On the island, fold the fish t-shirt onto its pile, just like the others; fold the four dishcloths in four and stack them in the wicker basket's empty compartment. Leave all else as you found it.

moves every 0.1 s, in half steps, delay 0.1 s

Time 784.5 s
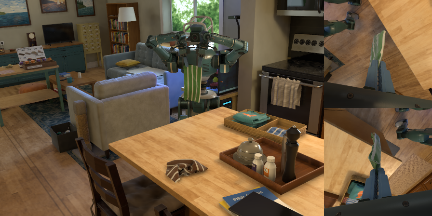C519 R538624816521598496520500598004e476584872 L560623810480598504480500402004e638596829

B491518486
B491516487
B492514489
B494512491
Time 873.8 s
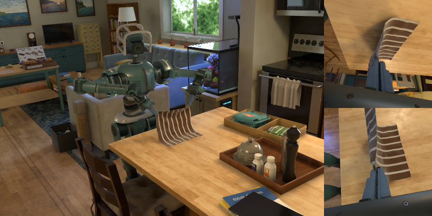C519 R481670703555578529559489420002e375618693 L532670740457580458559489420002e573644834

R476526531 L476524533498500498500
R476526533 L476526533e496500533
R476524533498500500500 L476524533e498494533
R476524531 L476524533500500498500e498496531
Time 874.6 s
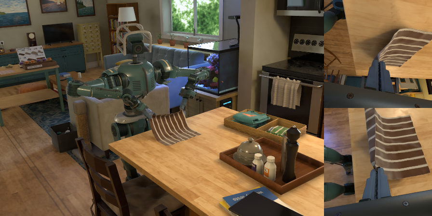C519 R470681717556578527558486420002e365623697 L521682755459580456559487420002e571644849

R485514517 L485514519
R495504505
hold
hold
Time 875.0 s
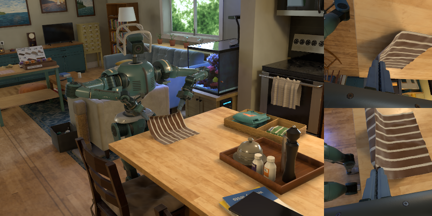C519 R467684721556578527558486420002e364624698 L518684758459580457559487420002e570644851

hold
R508500490502500502500 L510500488502502502500
R518500480507502503500 L520500476505502505500
R522500475507502505500 L523500471507502505500
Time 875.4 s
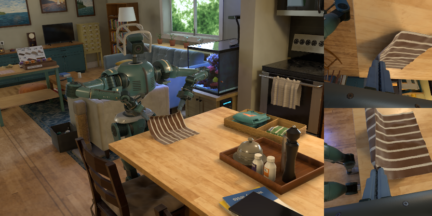C519 R468684720555578528558488420002e366624697 L520684757458580458558488419002e571645848

R520500478507502507500 L523500473507502505500
R520498478507502507500 L522500475507502505500
R520500476507502505500 L521502473507502505500
R519502474509502506500e530492488 L523504471509500506500
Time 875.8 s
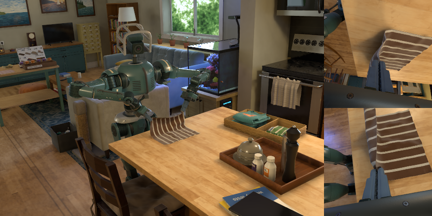C519 R473684714552579532558495418002e372623694 L525684751454581463557495418002e572647841

R521504471512500510500 L522504469512500508500
R523504471512500510500 L521506471514500507500
R521506471510500510500 L521506471514500507500
R517508474510500510500 L517510474512500508500
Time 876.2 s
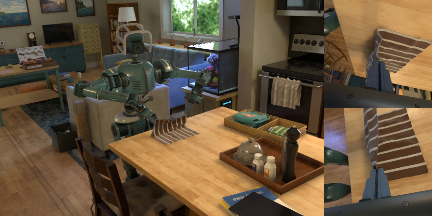C519 R478685708547579539557506418002e381622691 L530685744449581471557506418002e572648832

R516510478508500509500 L514514477510500508500
R517514480508500509500 L514516479509500506500
R515514481508500509500 L515514481509500506500
R514514479508500509500 L515514481509500506500
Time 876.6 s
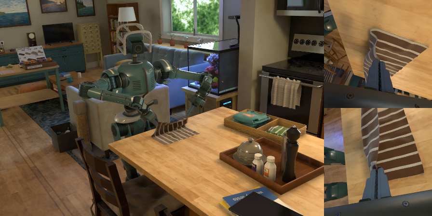C519 R481688703541580544556516419002e388623688 L533688739444580477556516419002e571650825

R514514479508498511500 L514516479511498506500
R515516481508498511500 L512518479511500506500
R515518481508500509500 L512518479510500508500
R515520481508500509500 L513520481510500508500
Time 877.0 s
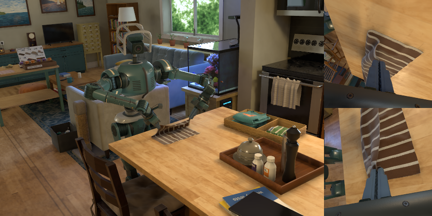C519 R484691698534580550556525421002e397626687 L536691734440579484555525421002e569652817

R515520481508500509500 L515520481509500506500
R515520481508500509500 L515520481509500506500
R515518481508498509500e543508500 L513520481509500506500
R513522481508498511500 L511522484511500506500e489500463
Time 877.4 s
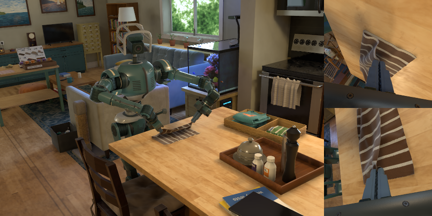C519 R488696694529579555554534423002e406629686 L539695730436576489553534423002e567654809

R511524484508498511500 L509524484512500508500
R509526486508498511500 L509526484512500508500
R510522488508500511500 L507526486511500506500
R507514493e519528502 L505514493e490502482
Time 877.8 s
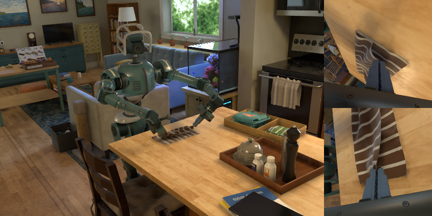C519 R490701690521577560552544426002e415633687 L542701726432573496551544426002e563655801

L502504500
R498500498500500500500 L500500502500500500500
L500500500
hold
